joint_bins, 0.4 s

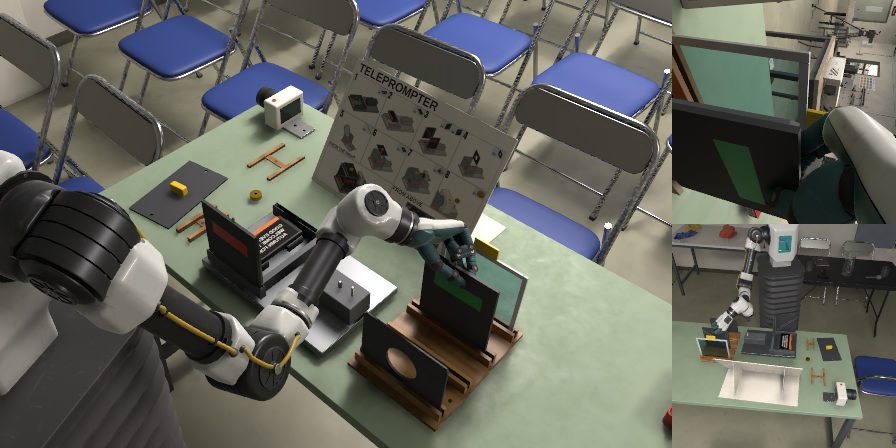R joints 16 20 82 -34 -72 2, 467 -528 171, -28 -74 -62, 94 -33 -3, 0, tips 16 37 124, 24 52 126, 6 52 124, -10 41 58, -20 38 54. Torso joints 442. Base. Camera -355 -638 1067, 66 28 -69, 40 -92 0

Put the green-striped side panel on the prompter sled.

135 151 163 189 91 70 0 128 128 128 128 128 128 128 128 128 128 128 128 128 128 128 128 128 128 128
